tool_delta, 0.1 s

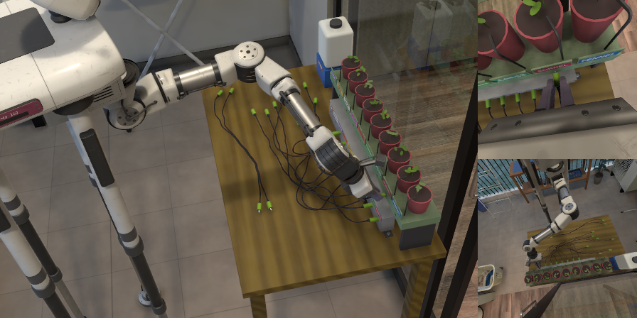R 254 1215 1007, 56 83 10, 16 1 -99, 12. Base. Camera 1335, -7 72 69, 100 10 0

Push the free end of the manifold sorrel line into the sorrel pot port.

R509498505500502499488 B500500500
